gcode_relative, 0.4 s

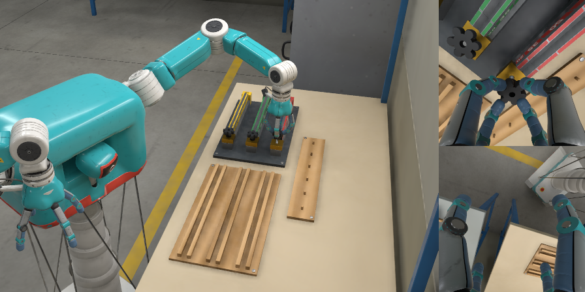R 375 -294 1145, 0 -1 -100, 0 100 -1, 126, tips 0 -73 123, 72 0 123, 0 72 123, -72 0 123. L 377 559 964, 0 0 -100, -43 90 0, 33, tips 0 23 122, 19 0 123, 0 -23 122, -19 0 123. Base. Camera 1140 -657 1871, -53 63 -56, 77 64 0

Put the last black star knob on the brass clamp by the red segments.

T2 G91 G1 X-0.9 Y0.2 Z-9.8 A0.0 B0.0 C0.0 S17.9
T2 M100 (index) 0.1 0.0 0.1
T2 M100 (middle) -1.0 0.8 -0.9
T2 M100 (ring) -0.1 0.0 0.0
